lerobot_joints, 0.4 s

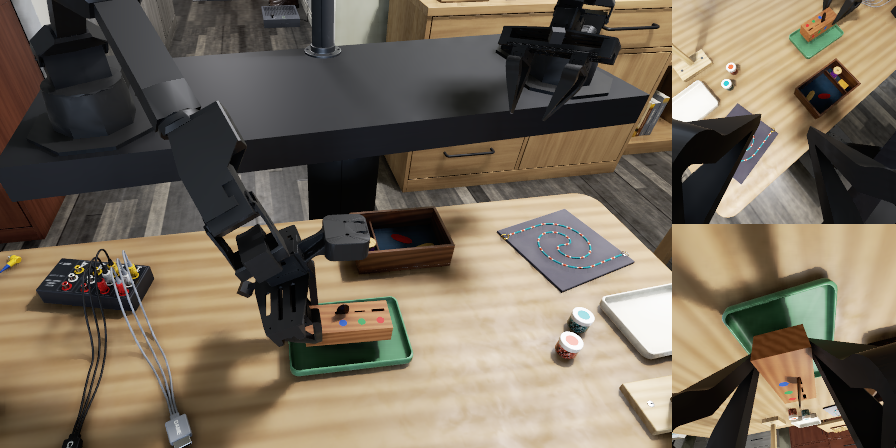R joints 26 45 84 30 42 -77, 507 -175 49, 4 39 -92, -99 13 1, 43. L joints 45 -1 122 1 28 165, 352 175 231, 36 -37 -86, -83 -54 -11, 45. Camera 840 -241 507, -73 20 -65, 25 97 1
{"right_j1.pos": 26.2, "right_j2.pos": 45.5, "right_j3.pos": 83.6, "right_j4.pos": 29.7, "right_j5.pos": 42.0, "right_j6.pos": -77.2, "right_grip.pos": 66, "left_j1.pos": 45.0, "left_j2.pos": -1.3, "left_j3.pos": 122.2, "left_j4.pos": 1.3, "left_j5.pos": 28.2, "left_j6.pos": 165.3, "left_grip.pos": 68}

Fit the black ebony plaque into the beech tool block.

{"right_j1.pos": 26.2, "right_j2.pos": 47.8, "right_j3.pos": 82.9, "right_j4.pos": 31.2, "right_j5.pos": 41.2, "right_j6.pos": -78.7, "right_grip.pos": 50, "left_j1.pos": 45.0, "left_j2.pos": -1.3, "left_j3.pos": 122.2, "left_j4.pos": 1.3, "left_j5.pos": 28.1, "left_j6.pos": 165.3, "left_grip.pos": 68}
